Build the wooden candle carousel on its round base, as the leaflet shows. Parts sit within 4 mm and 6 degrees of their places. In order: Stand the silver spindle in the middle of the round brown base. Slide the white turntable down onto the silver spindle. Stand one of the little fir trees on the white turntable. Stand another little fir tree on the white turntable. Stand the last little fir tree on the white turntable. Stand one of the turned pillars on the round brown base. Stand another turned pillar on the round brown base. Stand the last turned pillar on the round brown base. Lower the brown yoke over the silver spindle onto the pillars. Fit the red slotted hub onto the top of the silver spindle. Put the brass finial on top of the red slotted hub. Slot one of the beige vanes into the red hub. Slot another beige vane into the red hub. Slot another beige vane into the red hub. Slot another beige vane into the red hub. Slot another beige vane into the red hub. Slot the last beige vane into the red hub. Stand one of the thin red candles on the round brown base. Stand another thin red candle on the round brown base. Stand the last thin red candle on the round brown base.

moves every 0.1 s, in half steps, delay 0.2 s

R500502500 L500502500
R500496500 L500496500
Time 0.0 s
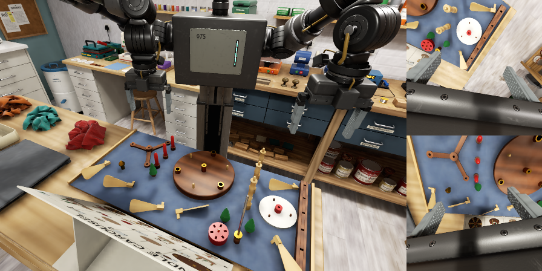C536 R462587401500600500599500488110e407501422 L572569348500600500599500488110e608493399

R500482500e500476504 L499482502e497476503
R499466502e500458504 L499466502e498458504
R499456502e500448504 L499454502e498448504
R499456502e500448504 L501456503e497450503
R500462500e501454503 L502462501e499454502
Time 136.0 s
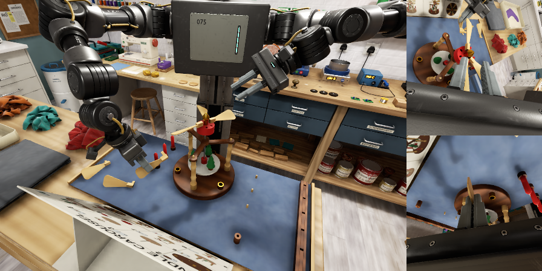C536 R466612364544589513439519577001e406523409 L524562386419559494462457582025e641513399

R517438537479456452500 L459504520446540490500
R517438537476460453500 L460504518447540491500
R517436537474462452500 L458504517449540492500
R516436539472466452500 L460504518450540490500e444466483
R518430540469468450500 L460504518448542489500e441462486
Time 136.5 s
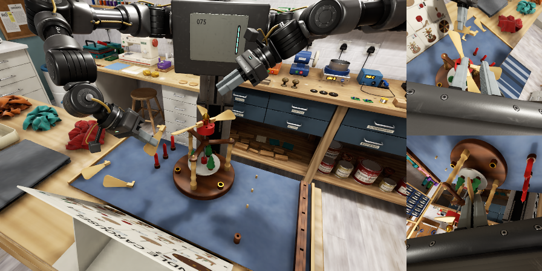C536 R471595374570568521431558543001e394523418 L513562391422562493494504600022e628509392

R516428544469470450500 L457502519448542489500
R518428544468476452500 L457504521450542490500
R524432542470480457500 L457502519450542490500
R525448534477486467500 L457504519450544490500
R524468525486492477500 L455504520450544490500
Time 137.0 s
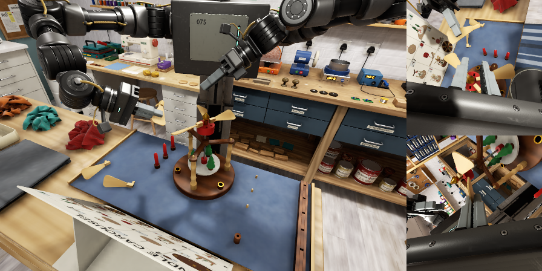C536 R475577385588540527457590506001e383528428 L502563396426566492532546582022e612502388

R516488513494496489500 L453506519453544489500e428462500
L448504520453544489500
R500500500501500498500 L446504521454542490500
L447506519461538490500
R500502500 L458506513471528492500
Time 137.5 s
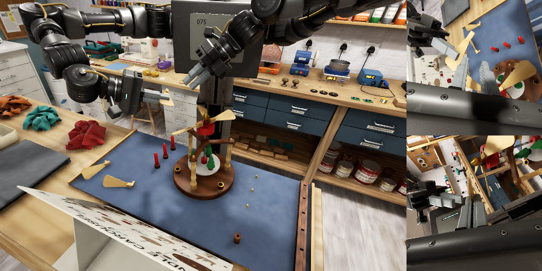C536 R479570389591531528469595495001e382531430 L490563401429570491563569537022e593495387

L469506507480520496500
L486504503490510498500
hold
R502502501
hold
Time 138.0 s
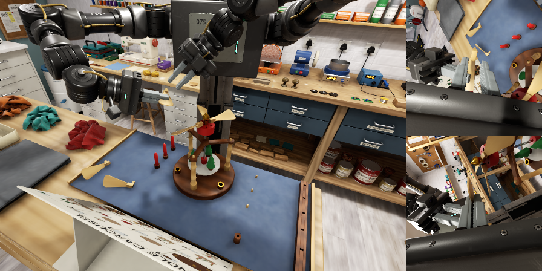C536 R479570389591530528470595496001e382531430 L481564403431572491571570510022e583493387

L500502500
L492508499
L482520497
L474528496498498499500
L474528496
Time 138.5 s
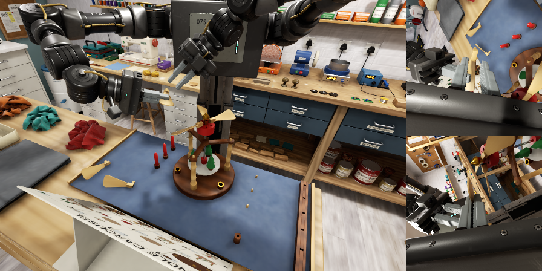C536 R479570390591530528470595496001e382531430 L480565403431572491571570510022e582495387

L479522498
hold
L500504500
hold
L502502501500500500479
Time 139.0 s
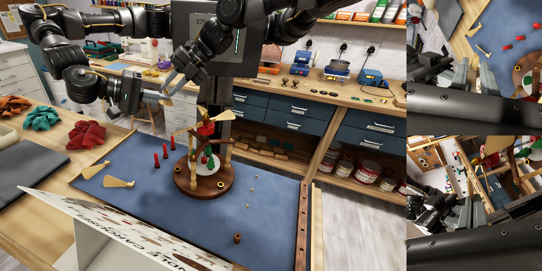C536 R479570389591530528470595496001e382531430 L475570402431572489571569510022e576498386

hold
hold
hold
hold
hold
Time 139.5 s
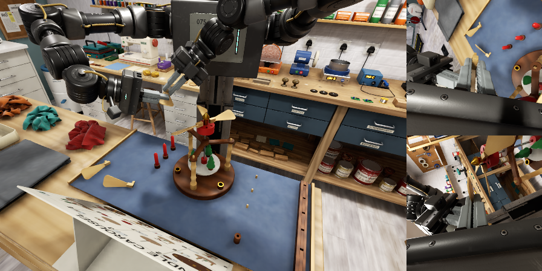C536 R479570389591530528470595496001e381531430 L476570402432572489571569511010e576498386

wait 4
L500500500
hold
hold
R502504501500500500523
hold
hold
hold
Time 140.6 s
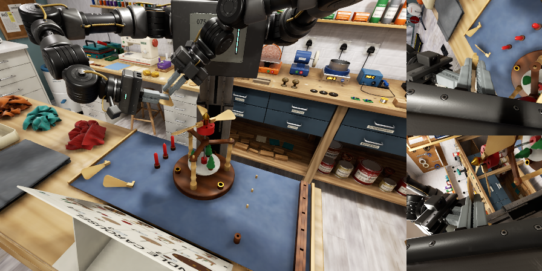C536 R479570390591530528470595496014e381531430 L476569402431572489571569510010e576498386

hold
hold
R490498498
R471490492
R448490485503500503500
R430496480507502509500 L499502502
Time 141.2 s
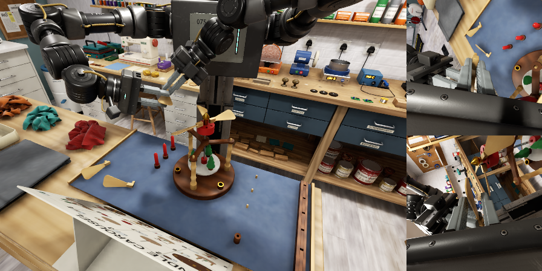C536 R477569389591530528470595496024e381530431 L476569402431572489571569510010e576498386

R429518479515508521500 L509500499
R439550481528516536500e505454498 L527496498
R450574484536522548500 L550490490503496497500
R459578485538526550500 L567488480512490492500e558466516
R465572485536530550500 L567490474520478482500e547454522
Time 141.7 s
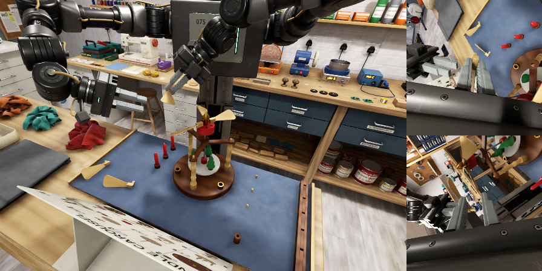C536 R460577384585546526450585517024e381522431 L480568401432573489572569511010e582496386

R466570488533532551500 L558494474529468473500e522450526
R463568489531536550500 L547496476534460466500e499450528
R461568490528538548500 L540498476532456466500e484452528
R465564490526542546508 L540498478530452465500
R468562489522544546500 L542498476525452465500
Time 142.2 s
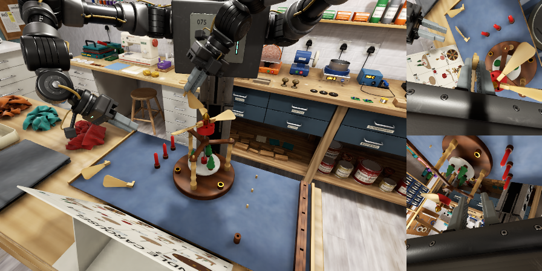C536 R451595380566572520431547556024e386518426 L495566395453588492576545547010e586486391

R468562489520546545500 L542498476524452464500
R465562490518546544500 L542500476519450465500
R463564489515550543500 L544504473515448463500
R463564489510552543500 L547510470512448462500
R463564489506554542500e522506479 L545526469508460471500
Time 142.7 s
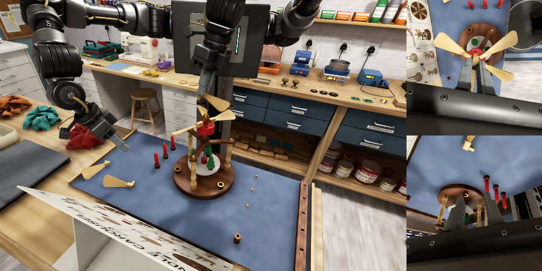C536 R442611378540591512451509587032e391520421 L507565388485599498554510584010e577480396

R462566486504554538500e517520481 L542552472502478484500
R465566485500552537500e514534482 L533564479500492494500
R466570488499550534500 L518558488
R470564490497542529500 L503538497
R476552494496532520500
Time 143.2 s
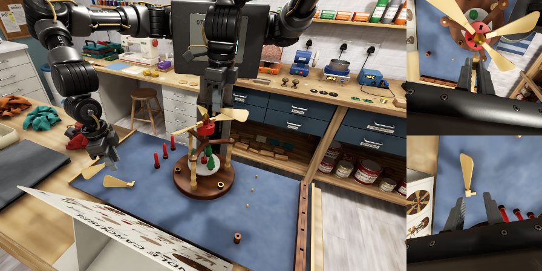C536 R432628374510599503496497600032e395528416 L515577382500600500537500593010e573486393

R487534499497518512500
hold
R500504500
hold
hold
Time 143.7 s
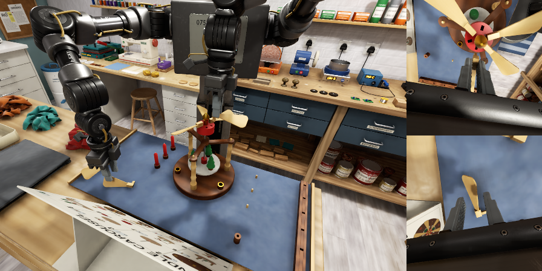C536 R429635374501600501512499599032e398532414 L515578383500600500537500593010e573487392

hold
L497506503501500498500
L494508504502498496500
L494510504
L494512504
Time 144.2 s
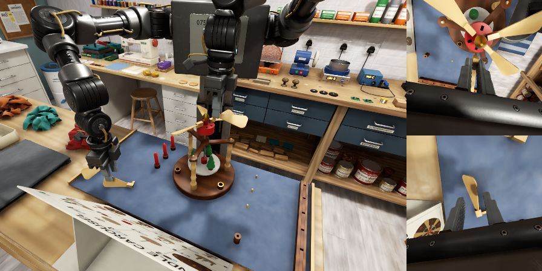C536 R429635373501600501511499599032e398532414 L515579383501600501537499593010e571487392

L497514503
L497512503
L497512501
L499512502
L500514500
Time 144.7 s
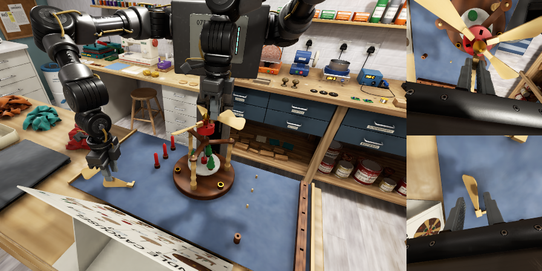C536 R429635373501600501511499599032e398532414 L514582384502600501536499593010e570489391

L500514500
L500512500
L502512501
L502512501
L500512500500502500500
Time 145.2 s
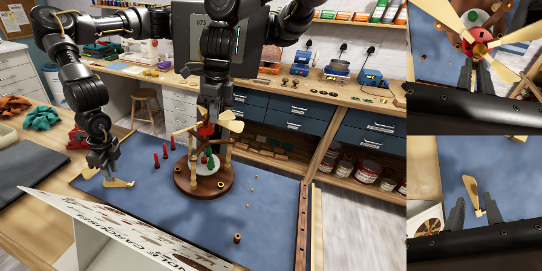C536 R429635373501600501511499599032e398532414 L513585384502600501536499593010e569491390

L500514500
L500514500
hold
hold
hold
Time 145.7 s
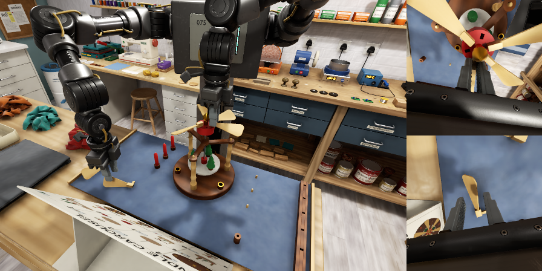C536 R429635373501600501511499599032e398532414 L513587384502600501537499593010e569493390

R500522500
R501540498499500502500
R501548498 L500504500
R501540498
R500526500498502499500
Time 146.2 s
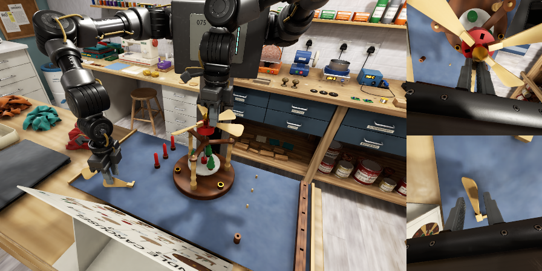C536 R429641373500600500511500599032e399537412 L513587384502600501537499593010e569493390

hold
hold
R500500500500500500468
hold
hold
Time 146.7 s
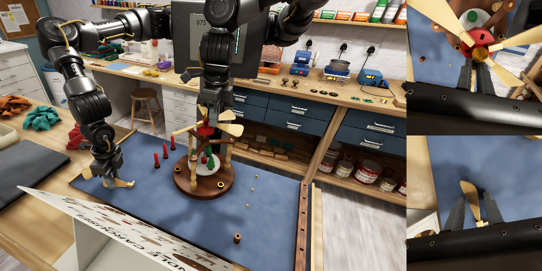C536 R429644373500600500512500599030e399539412 L513587384502600501537499593010e569493389

hold
hold
L500502500
hold
hold
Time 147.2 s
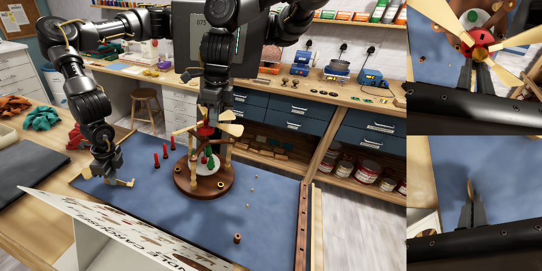C536 R429644373500600499512501599001e399539412 L513587384502600501537499593010e569493389

L500502500500500500510
L500502500500500500504
R501494503501498498500 L500492500
R504472502502494496500 L502476501e503470514
R516446502502482490500 L499456502
R535426510505466478500 L498442504
R547420517504452469500 L488436514498506504500
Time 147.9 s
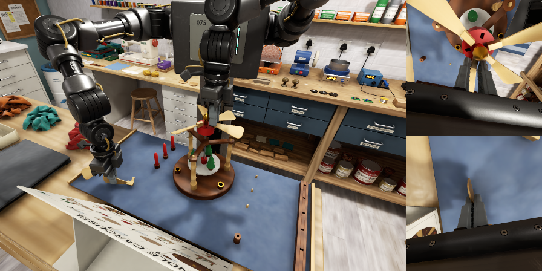C536 R429640373502600500509500600001e398535414 L514584383502600501537499593014e569489391

R551424517502444464500e477450523 L470432526497514512500
R553430518499442461500e480458522 L456444534496528520500
R551434517495444459500e477468525 L451466534492540529500
R550438516492446458500e477478525 L452484532488548534508
R548438514488448456500e479482524 L457492530485550537500
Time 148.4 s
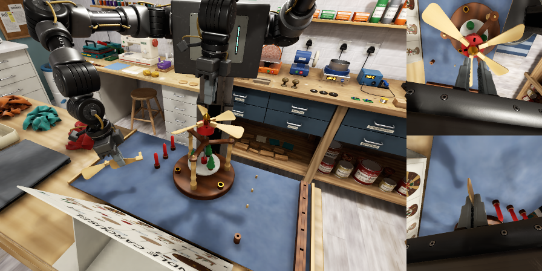C536 R442620377529595509464502593001e392525419 L507568389491600498550506587014e574480396

R547440513486450455500 L458494528482550538500
R544440514482450456500 L458496528478550536500
R546440515478452454500 L456494527475548535500
R546438515474456452500 L454496528472546536500
R543438516472460452500 L454496528470542535500
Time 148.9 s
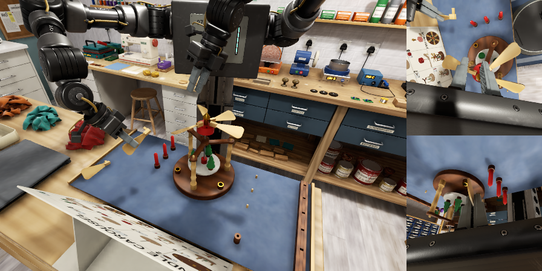C536 R454603381558580517433534566001e387523424 L495565396458591494575538553022e583485392

R544436514471462451500 L455496525470538531500
R546434515469464450500 L459498520474530526500
R550428516465466449500 L464500513481520520500e493514491
R551428517464472450500 L476502505488512512500e493504497
R553430518465476453500 L490502502e497498501
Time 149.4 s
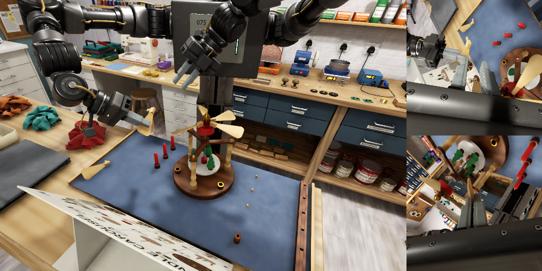C536 R466586385580555524440576527001e383526428 L484564402433574491573567515022e584493388

R551442519471482460500 Le501498503
R546458515478488469500
R531478509488494482500
R514494504
R504500500499500497500
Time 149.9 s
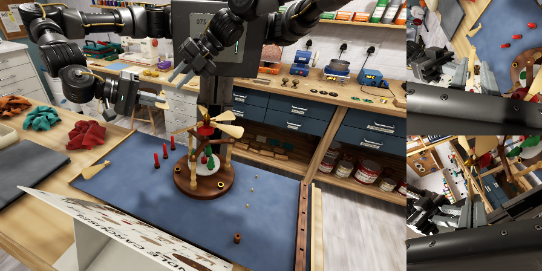C536 R478571389591531528468595496001e381532430 L481564403430571491571570510022e584493388

hold
hold
L487514499
L475524498499498497500
L468530498
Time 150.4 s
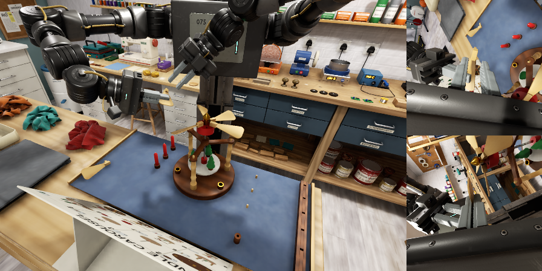C536 R479570389591530528470595495001e381532430 L481564403430571491571570510022e583494387

L471528497498498499500
R497502501 L483520499
hold
hold
L504502502500500500478
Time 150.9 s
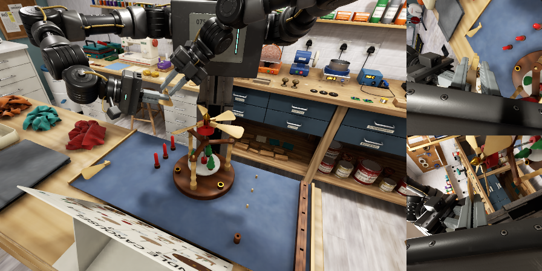C536 R479570389591530528470595496001e381532430 L475570402431572489571569510022e576497386

hold
hold
hold
L500500500
hold
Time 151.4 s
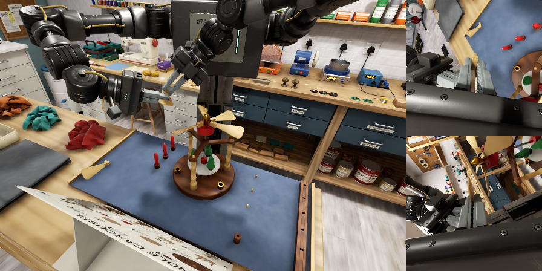C536 R479570389591530528470595495001e381532430 L475570402431572489571569510010e576497386

hold
hold
R502504501500500500523
hold
hold
hold
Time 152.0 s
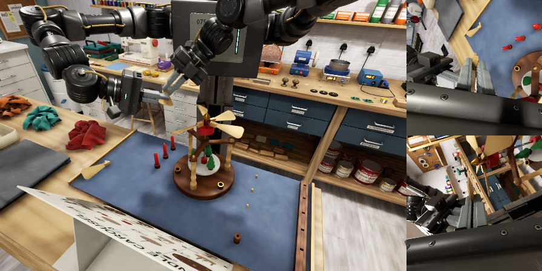C536 R479570389591530528470595495003e381532430 L475570402432572489571569511010e576497386

hold
hold
R496500498
R481494494
R459490489501500503500
